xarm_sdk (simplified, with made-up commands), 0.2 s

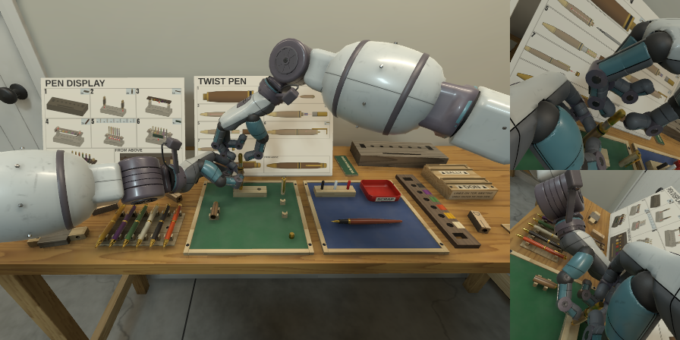R 808 38 110, 1 -1 -100, 15 99 0, 8, tips 24 38 133, 26 78 135, 8 54 93. L 809 33 55, 8 -91 -40, -99 -13 10, 1, tips 24 -42 133, 27 -71 136, 9 -56 79. Base. Head 0 32. Camera 269 -1 419, 84 0 -53, 0 -100 0
right.set_servo_cartesian([807.7, 37.8, 109.5, -179.8, 0.4, 171.2])
right.set_gripper_position(54)
right.move_thumb(24.2, 38.0, 133.0)
right.move_index(26.1, 78.1, 135.4)
right.move_middle(8.1, 53.9, 92.5)
left.set_servo_cartesian([809.1, 32.9, 55.3, 166.7, -65.5, -70.5])
left.set_gripper_position(4)
left.move_thumb(23.9, -42.4, 133.3)
left.move_index(27.0, -70.8, 135.6)
left.move_middle(8.5, -56.0, 78.9)
base.move(0.0, 0.0, 0.0)
head.move(0.2, 32.3)

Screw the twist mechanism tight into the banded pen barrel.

right.set_servo_cartesian([806.5, 39.8, 108.5, -179.8, -0.1, 190.2])
right.move_thumb(24.3, 37.9, 133.0)
right.move_index(26.0, 78.0, 135.4)
right.move_middle(8.0, 54.0, 92.7)
left.set_servo_cartesian([808.3, 33.9, 54.9, 166.2, -65.4, -70.1])
left.set_gripper_position(0)
left.move_thumb(28.4, -60.4, 125.3)
left.move_index(32.0, -50.7, 121.4)
left.move_middle(8.5, -55.6, 79.5)
base.move(0.0, 0.1, 0.0)
head.move(0.2, 32.4)
